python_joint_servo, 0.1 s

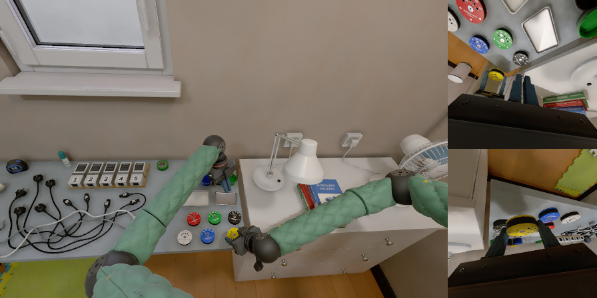R joints 58 9 -112 106 9 -70 88, 524 248 867, 54 35 -77, -54 84 1, 59. L joints 32 42 -42 96 77 -101 -102, 685 270 956, -34 -29 -89, 64 -76 0, 5. Torso joints 917. Camera 166 377 1719, 70 -10 -70, -8 -99 7
right.servo_j([1.016, 0.158, -1.951, 1.845, 0.164, -1.220, 1.535])
right.gripper.move(0.059)
left.servo_j([0.565, 0.729, -0.728, 1.675, 1.341, -1.768, -1.776])
left.gripper.move(0.005)
torso.move(0.917)

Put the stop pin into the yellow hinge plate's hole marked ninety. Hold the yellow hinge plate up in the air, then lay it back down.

right.servo_j([1.005, 0.152, -1.925, 1.859, 0.170, -1.291, 1.567])
right.gripper.move(0.045)
left.servo_j([0.518, 0.786, -0.706, 1.795, 1.382, -1.770, -1.715])
left.gripper.move(0.000)
